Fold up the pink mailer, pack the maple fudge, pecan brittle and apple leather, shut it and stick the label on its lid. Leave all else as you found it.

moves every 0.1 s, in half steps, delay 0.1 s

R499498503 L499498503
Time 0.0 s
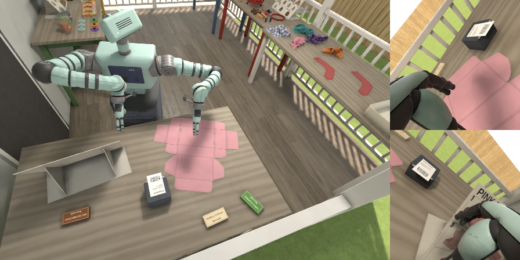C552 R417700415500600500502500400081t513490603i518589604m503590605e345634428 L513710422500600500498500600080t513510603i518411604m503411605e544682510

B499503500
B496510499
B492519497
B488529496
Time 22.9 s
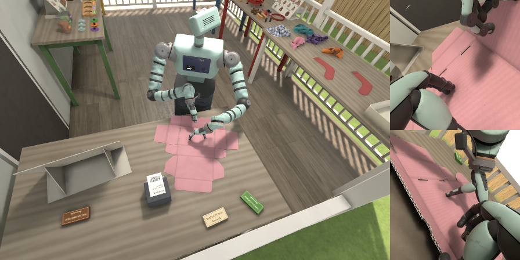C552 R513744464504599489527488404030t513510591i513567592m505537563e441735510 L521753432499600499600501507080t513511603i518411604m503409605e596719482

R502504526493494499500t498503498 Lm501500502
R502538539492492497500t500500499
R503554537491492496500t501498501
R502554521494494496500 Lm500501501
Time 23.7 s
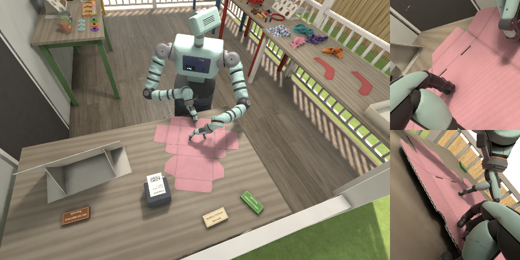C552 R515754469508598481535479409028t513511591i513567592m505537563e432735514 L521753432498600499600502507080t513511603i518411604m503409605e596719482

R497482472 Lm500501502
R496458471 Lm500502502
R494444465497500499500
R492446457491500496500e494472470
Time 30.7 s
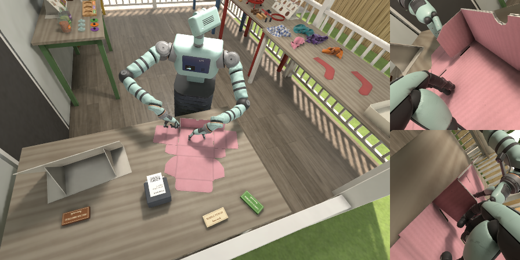C552 R482747445500599486600499492028t513511590i513567592m505536562e409693499 L520753432498600499600502507080t513511603i518411604m504411605e596719482

R569506521521502498500
R557514532518502500500
R543516536515500499500
R530518541514500497500
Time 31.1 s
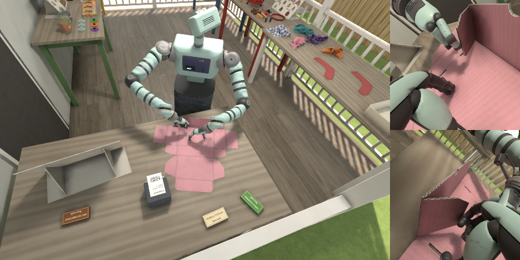C552 R494748450500600501600500492028t513511590i513568591m505536562e415694494 L520753432498600499600502507080t513511603i518411604m504411606e596719482

R518518536513500498500
R494500496498500501500i500500501
R469480460485500501500 Lm502516502
R447474453479500502500
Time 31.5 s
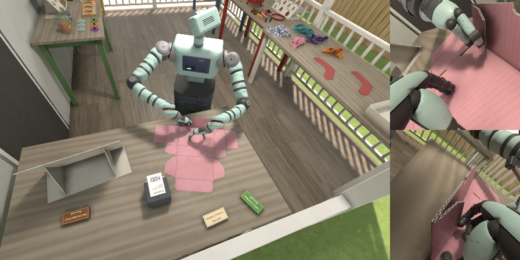C552 R496750453501600505600500492029t513511590i513568591m505536562e415695494 L520753432498600499600502507080t513511603i518411604m504411606e596719482

R434480455476500501500
R432492454479506499500e465492524 Lm501516502
R435502448485516496500
R450508429496524493500 Lm501515502
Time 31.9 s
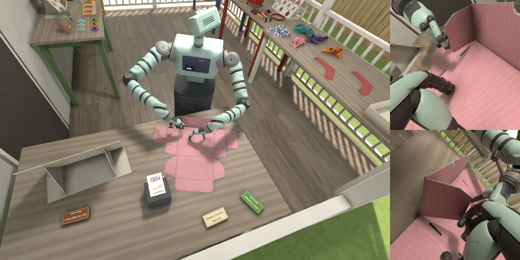C552 R484747444501600491599498490028t513511590i513568592m505536562e410693498 L520753432498600499600502507080t513511603i518411604m504411606e596719482

R469512412508530489500
R478516404512532487500
R481516400510530488500
R488520405505522493500
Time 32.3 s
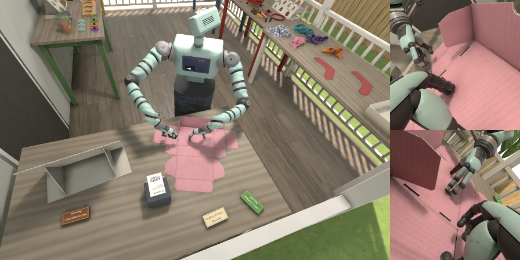C552 R475750422508600494594491466028t513511590i513568592m505536562e419698493 L520753432498600499600502507080t513511603i518411604m503411605e596719482

R497522419503512496500
R502516454 Lm502514501
R504506485498502501500
hold
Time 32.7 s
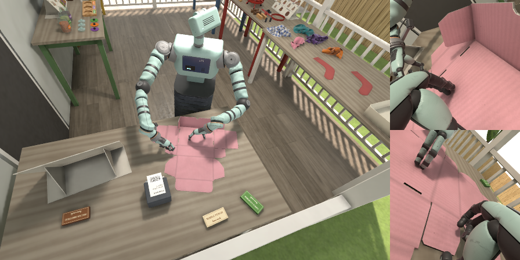C552 R473754409511599496591489459028t513511590i513568592m505536562e432699487 L520753432498600499600502507080t513511603i518411604m504410605e596719482

R503498501
hold
Lm501514503
hold
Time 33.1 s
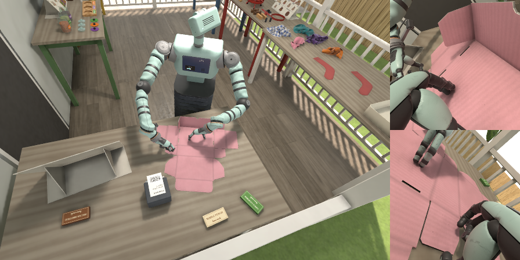C552 R474754409511599496590488459028t513511590i513568592m505536562e432699487 L520753432499600499600502507080t513511603i518411604m504410604e596719482

hold
hold
R502500499 Lt500499500
hold
hold
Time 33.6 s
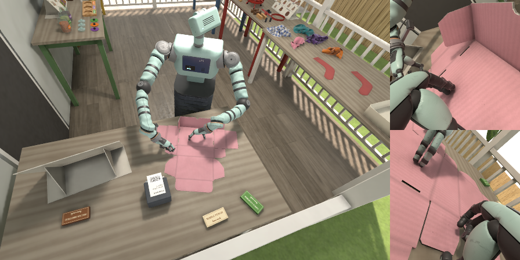C552 R474754408511599496590489459028t513511590i513568592m505536562e433699487 L520753432498600499600502507080t513510603i518411604m504410605e596719482

hold
R503508501
R505516502498502501500
R510514502
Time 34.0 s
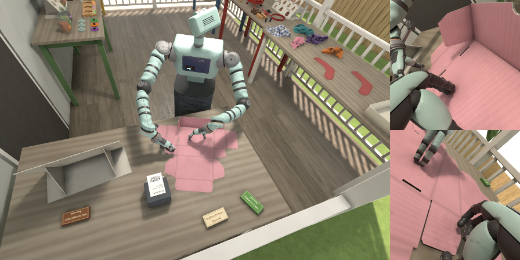C552 R474756408510599495590489458028t513511590i513568592m505536562e433700487 L520753432498600499600502507080t513510603i518411604m504410605e596719482

R512506501 Lm501515503
R509502500
hold
R503498501
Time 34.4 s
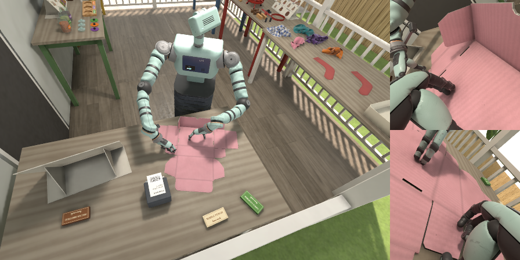C552 R475756408510599495590489458029t512510591i513568592m505536562e434701487 L520753432498600499600502507080t513510603i518411604m503411605e596719482

R503492501 Lt500501500
R496494500t501501500
R489502501
R492506502
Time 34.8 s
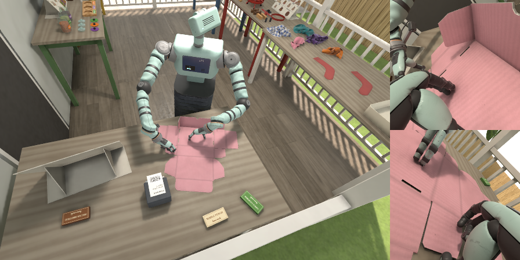C552 R474756409510599495590489458028t513511591i513568592m505536562e433701487 L520753432498600499600502507080t513511603i518411604m503410605e596719482

R500508500
R509504500 Lm501514502
R513504500
Rt500499500
